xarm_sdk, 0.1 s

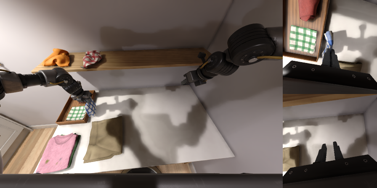R 537 -252 1171, 51 14 -85, 26 -96 0, 23. L 580 416 937, 21 2 -98, 9 -100 0, 3. Base. Head 0 48. Camera 129 0 1524, 67 0 -74, 0 -100 0
right.set_servo_cartesian([536.9, -252.3, 1171.1, -180.0, -32.1, 15.3])
right.set_gripper_position(174)
left.set_servo_cartesian([580.2, 416.5, 937.1, -179.9, -12.0, 4.9])
left.set_gripper_position(26)
base.move(0.0, 0.0, 0.0)
head.move(-0.1, 47.9)

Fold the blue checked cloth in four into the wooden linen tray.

right.set_servo_cartesian([536.8, -252.2, 1171.2, -180.0, -32.2, 15.3])
left.set_servo_cartesian([577.7, 425.9, 934.9, -181.5, -12.1, 5.3])
left.set_gripper_position(28)
head.move(-0.2, 48.0)
